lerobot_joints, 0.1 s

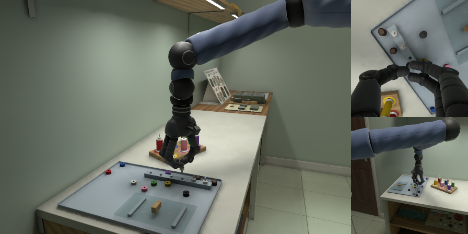R joints 106 60 -124 107 -68 2 80, 694 -459 65, 2 2 -100, 57 82 2, 0, tips 0 -11 159, 15 9 160, -15 7 159. Torso joints 707. Base. Camera 408 299 450, 36 -90 -26, -93 -37 -1
{"j1.pos": 106.2, "j2.pos": 60.3, "j3.pos": -123.7, "j4.pos": 107.1, "j5.pos": -67.8, "j6.pos": 1.6, "j7.pos": 79.9, "grip.pos": 0, "thumb_x.pos": 0.0, "thumb_y.pos": -11.1, "thumb_z.pos": 158.5, "index_x.pos": 15.2, "index_y.pos": 9.1, "index_z.pos": 160.1, "middle_x.pos": -15.2, "middle_y.pos": 6.7, "middle_z.pos": 159.4, "t1.pos": 707.1, "forward.pos": 0.0, "left.pos": 0.0, "turn_left.pos": 0.0}

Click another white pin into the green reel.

{"j1.pos": 108.7, "j2.pos": 61.4, "j3.pos": -124.7, "j4.pos": 104.7, "j5.pos": -69.1, "j6.pos": 3.8, "j7.pos": 76.5, "grip.pos": 0, "thumb_x.pos": 0.0, "thumb_y.pos": -10.2, "thumb_z.pos": 157.6, "index_x.pos": 15.2, "index_y.pos": 7.1, "index_z.pos": 159.0, "middle_x.pos": -15.2, "middle_y.pos": 6.8, "middle_z.pos": 159.6, "t1.pos": 708.6, "forward.pos": 0.0, "left.pos": 0.0, "turn_left.pos": 0.0}
